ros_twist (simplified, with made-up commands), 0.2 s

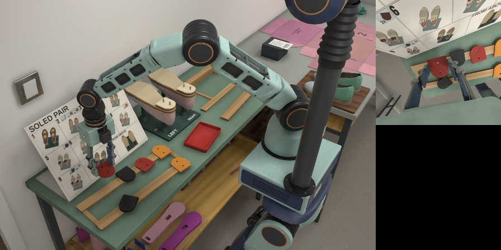R 495 364 104, 1 1 -100, -11 -99 -1, 56. Base. Camera -278 934 1006, 47 -63 -62, -80 -60 0

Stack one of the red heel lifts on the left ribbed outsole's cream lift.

twist: {linear: {x: 0.014, y: -0.249, z: 0.108}, angular: {x: -0.02, y: -0.01, z: 0.07}}
gripper: {position: 0.048}
cmd_vel: {linear: {x: 0.000, y: 0.000}, angular: {z: 0.00}}
